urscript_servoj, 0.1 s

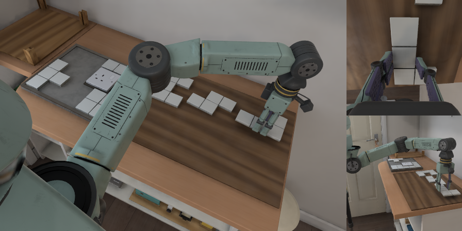R joints -16 107 88 75 75 96 27, 776 -232 52, 1 0 -100, 100 5 1, 48. Torso joints 576. Base. Camera 185 -197 644, 57 27 -77, 54 -84 11
servoj([-0.2795, 1.8639, 1.5341, 1.3085, 1.3019, 1.6745, 0.4680])
rq_move(152)
set_torso([0.576])
set_base([0.000, 0.000, 0.0000])

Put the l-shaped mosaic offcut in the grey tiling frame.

servoj([-0.4621, 1.8890, 1.4762, 1.4934, 1.2601, 1.6837, 0.4447])
rq_move(172)
